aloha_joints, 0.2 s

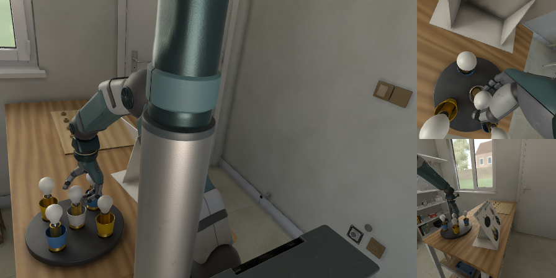R joints -9 36 94 51 121, 606 109 163, 22 56 -80, -30 -74 -60, 52, tips 15 13 125, 21 80 126, 4 80 126. Torso joints 614. Base. Camera -235 280 796, 71 -55 -44, -55 -82 14
[-0.158, 0.620, 1.633, 0.890, 2.111, 0.54, 0.015, 0.013, 0.125, 0.021, 0.080, 0.126, 0.004, 0.080, 0.126, 0.614, 0.000, 0.000, 0.000]

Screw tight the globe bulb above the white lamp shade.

[-0.138, 0.657, 1.568, 0.919, 1.603, 0.55, 0.016, 0.013, 0.125, 0.021, 0.080, 0.126, 0.004, 0.080, 0.126, 0.614, 0.000, 0.000, 0.000]
